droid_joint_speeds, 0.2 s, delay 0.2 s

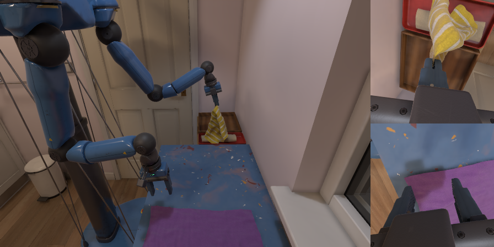R joints 5 -19 123 1 -96 -95, 346 -236 916, 14 0 -99, 99 -1 14, 60. L joints 14 24 94 4 -102 -103, 602 334 1031, 27 0 -96, -96 -1 -27, 2. Torso joints 788. Base. Camera 497 -760 1504, -7 87 -48, 100 6 -5

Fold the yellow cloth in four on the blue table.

[0.00, 0.00, 0.00, 0.00, 0.00, 0.00, 0.36, 0.00, 0.00, 0.00, 0.00, 0.00, 0.00, 0.97, 0.000, 0.000, 0.029, 0.00]
